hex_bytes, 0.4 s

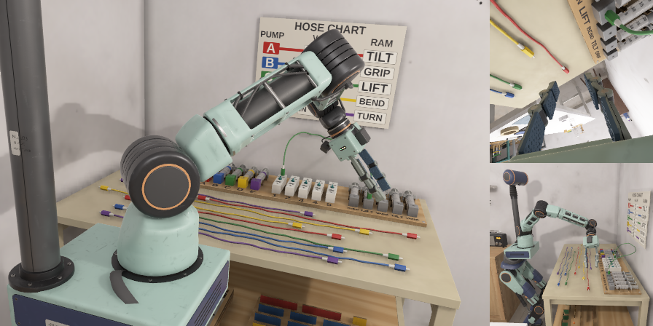R 390 377 1031, 63 76 -19, 48 -19 86, 50. Camera 1295, 2 31 95, 100 -7 0

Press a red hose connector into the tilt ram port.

72475BAEB7BE5A7501A29
